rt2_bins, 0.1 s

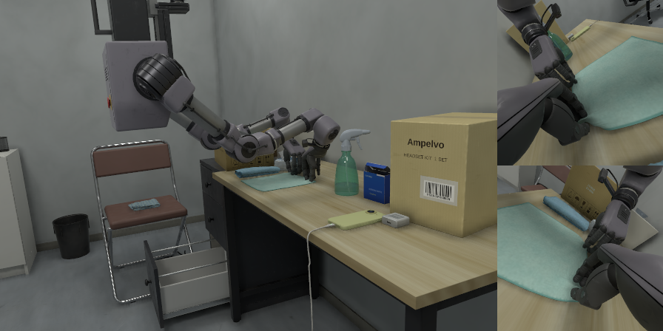R 597 -72 766, -4 0 -100, 10 99 0, 10, tips 15 33 124, 21 58 126, 5 58 125, -12 61 123, -31 61 111. L 596 60 766, -4 -1 -100, -11 99 0, 12, tips 15 -31 124, 21 -56 125, 5 -60 125, -12 -59 123, -31 -60 111. Base. Camera -151 -1296 1108, 37 91 -19, 92 -39 -6

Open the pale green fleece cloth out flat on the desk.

0 127 126 128 128 128 128 148 128 126 127 128 131 127 128 135 127 128 128 128 128 127 128 128 129 128 128 128 128 150 128 128 128 128 125 128 128 125 128 128 129 128 128 128 128 128 128 128
